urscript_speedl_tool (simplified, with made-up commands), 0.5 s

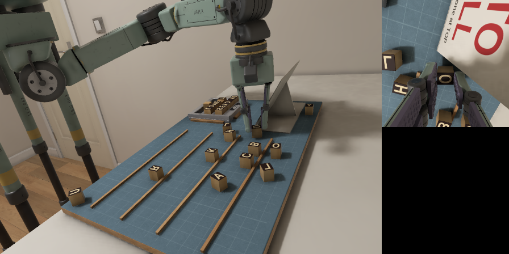R 111 237 539, 1 100 0, 97 0 -25, 21. Base. Camera 295, -6 39 92, 99 16 0

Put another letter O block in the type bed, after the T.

speedl(in_tool([0.044, -0.018, -0.078, 0.00, 0.00, 0.07]), a=5)
rq_move(227)
set_base([0.000, 0.000, 0.000])
